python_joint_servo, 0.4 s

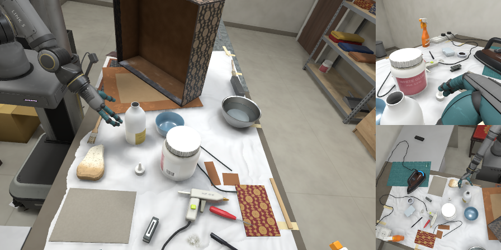R joints -48 16 10 125 -31 -12 84, 272 436 163, -33 61 -73, 92 37 -10, 81, tips 13 -10 103, 18 89 104, 3 90 105. Torso joints 518. Camera 802 583 651, -71 13 -70, 2 99 16
arm.servo_j([-0.833, 0.280, 0.170, 2.184, -0.535, -0.210, 1.467])
arm.gripper.move(0.081)
arm.move_thumb(0.013, -0.010, 0.103)
arm.move_index(0.018, 0.089, 0.104)
arm.move_middle(0.003, 0.090, 0.105)
torso.move(0.518)

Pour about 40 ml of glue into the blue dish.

arm.servo_j([-0.671, 0.611, 0.178, 2.222, -0.591, -0.842, 1.391])
